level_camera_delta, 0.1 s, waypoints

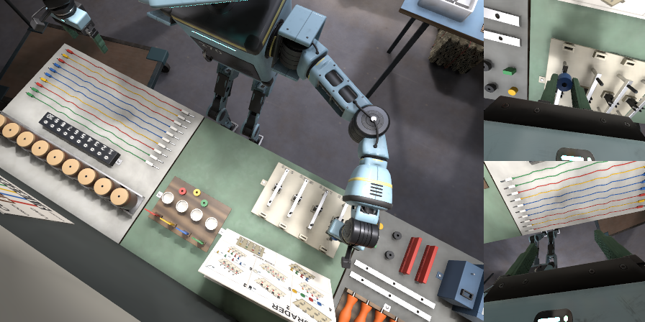R -492 726 636, 0 100 0, -88 0 48, 110. L 322 991 47, 0 100 0, -87 0 49, 26. Base. Camera 1107, 0 95 31, 100 0 0

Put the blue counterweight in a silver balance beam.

R500500500500500500500 L500508501499500500475 B500500500
